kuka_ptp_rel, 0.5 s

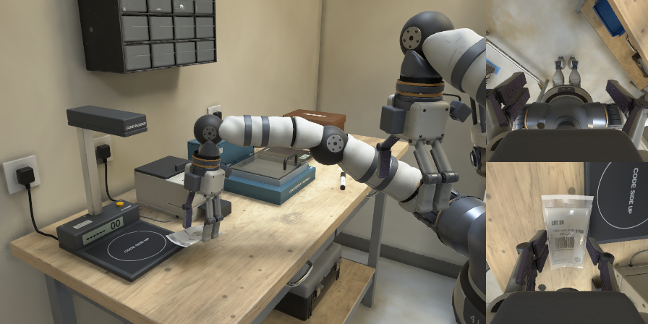R joints 145 17 15 33 -19 -85 -45, 579 -326 76, 14 4 -99, 63 -77 6, 64. L joints 169 5 85 64 -33 -113 70, 281 -3 274, 0 0 -100, 0 -100 0, 120. Torso joints 395. Camera 642 509 523, -19 -93 -33, -98 20 0

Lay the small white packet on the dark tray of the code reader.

R: PTP_REL {A1 4.86, A2 0.95, A3 -2.89, A4 7.18, A5 1.85, A6 13.39, A7 17.66}
R: GRIP(64.1)
